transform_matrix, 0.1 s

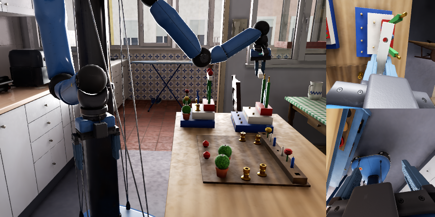R 480 -216 166, 0 0 -100, 0 -100 0, 94. L 291 737 309, -9 22 -97, 76 65 8, 19. Base. Camera 1123 -431 495, -80 54 -27, 56 83 0
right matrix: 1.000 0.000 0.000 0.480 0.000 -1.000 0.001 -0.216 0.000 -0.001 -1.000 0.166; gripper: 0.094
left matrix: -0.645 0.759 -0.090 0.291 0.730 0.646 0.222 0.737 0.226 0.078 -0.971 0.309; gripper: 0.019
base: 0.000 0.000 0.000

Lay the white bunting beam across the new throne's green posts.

right matrix: 1.000 0.000 0.000 0.480 0.000 -1.000 0.000 -0.216 0.000 0.000 -1.000 0.166
left matrix: -0.707 0.695 -0.134 0.266 0.677 0.719 0.157 0.768 0.205 0.021 -0.978 0.319; gripper: 0.000
